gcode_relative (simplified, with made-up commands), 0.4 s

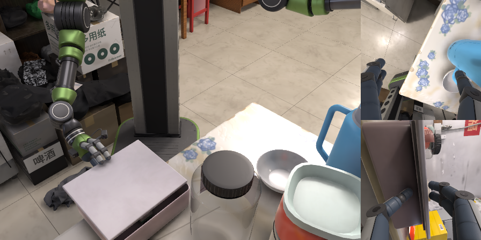R 681 -55 78, 70 70 13, -9 -9 99, 29, tips 0 -24 146, 12 22 146, -12 22 147. L 531 686 247, 0 0 -100, 91 -41 0, 126, tips 0 75 145, 12 -74 147, -12 -74 147. Camera 1292 177 769, -76 -3 -65, -3 100 -1

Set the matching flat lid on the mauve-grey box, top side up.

T1 G91 G1 X-14.1 Y-13.0 Z-11.7 A-6.6 B6.8 C-0.3 S28.8
T1 M100 (thumb) 0.0 2.0 0.0
T2 G91 G1 X-0.4 Y0.1 Z0.2
